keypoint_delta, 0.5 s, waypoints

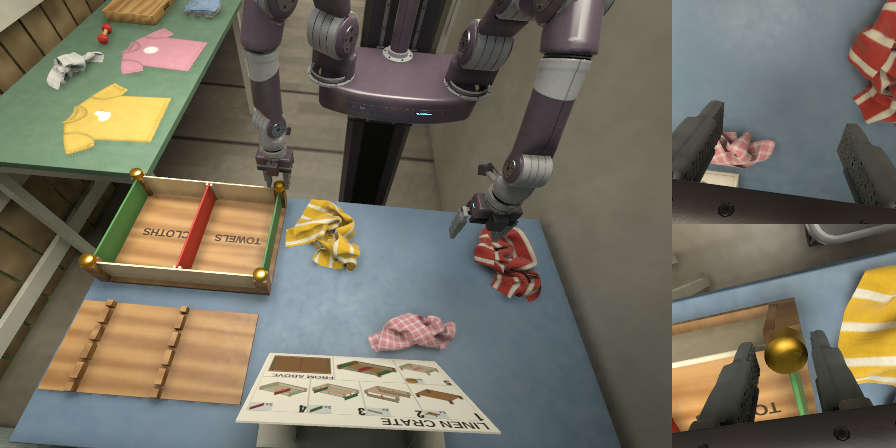R -129 726 626, 1 100 0, 100 -1 -10, 44. L 378 622 401, 0 100 0, 100 0 -6, 94. Base. Camera 1644, 5 83 55, 100 -6 0

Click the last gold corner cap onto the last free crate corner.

R500485500500499500500500500 L500500500 B500500500
